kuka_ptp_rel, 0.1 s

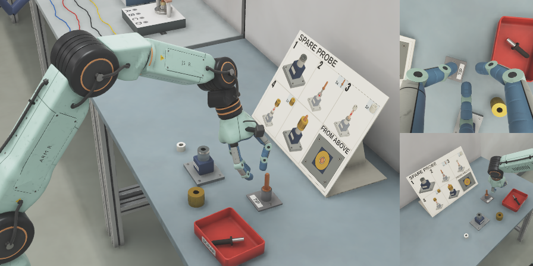R joints -26 21 89 -33 56 -134, 532 156 138, 29 -27 -92, -95 1 -31, 32, tips 0 -24 147, 21 12 147, -20 12 147. Torso joints 179. Camera 201 -1008 1066, 14 81 -56, 98 -19 -2

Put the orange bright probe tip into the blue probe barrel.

PTP_REL {A1 1.27, A2 2.58, A3 -5.66, A4 5.57, A5 3.31, A6 -5.27}
GRIP(32.5)
